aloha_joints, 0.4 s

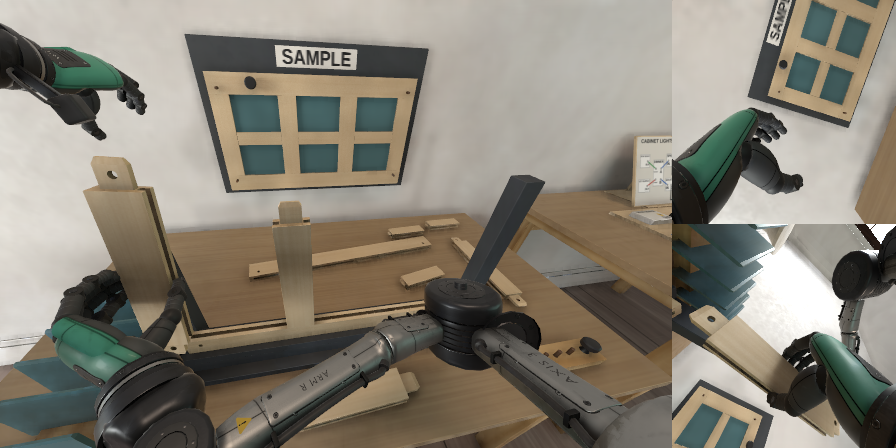R joints 74 7 -91 123 -21 -75 -11, 409 192 1024, 100 3 0, -3 100 0, 48, tips 16 15 124, 21 77 126, 4 77 125, -12 76 122, -27 72 109. L joints 79 45 -29 96 42 -71 -12, 673 297 1194, 62 31 -72, -75 51 -42, 66, tips 15 -6 124, 21 -88 126, 4 -87 126, -12 -88 122, -28 -89 109. Torso joints 205. Base. Head -10 24. Camera 168 -14 1273, 82 -16 -55, -17 -98 3
[1.385, 0.778, -0.508, 1.667, 0.730, -1.243, -0.207, 0.69, 0.015, -0.006, 0.124, 0.021, -0.088, 0.126, 0.004, -0.087, 0.126, -0.012, -0.088, 0.122, -0.028, -0.089, 0.109, 1.290, 0.128, -1.580, 2.146, -0.370, -1.307, -0.185, 0.49, 0.016, 0.015, 0.124, 0.021, 0.077, 0.126, 0.004, 0.077, 0.125, -0.012, 0.076, 0.122, -0.027, 0.072, 0.109, 0.205, 0.000, 0.000, 0.000, -0.174, 0.418]

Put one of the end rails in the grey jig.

[1.384, 0.779, -0.507, 1.668, 0.732, -1.242, -0.208, 0.69, 0.015, -0.006, 0.124, 0.021, -0.088, 0.126, 0.004, -0.088, 0.126, -0.013, -0.089, 0.122, -0.027, -0.089, 0.109, 1.279, 0.127, -1.577, 2.076, -0.381, -1.265, -0.166, 0.34, 0.016, 0.054, 0.112, 0.020, 0.052, 0.120, 0.004, 0.066, 0.122, -0.012, 0.070, 0.121, -0.027, 0.072, 0.109, 0.206, 0.000, 0.000, 0.000, -0.173, 0.418]
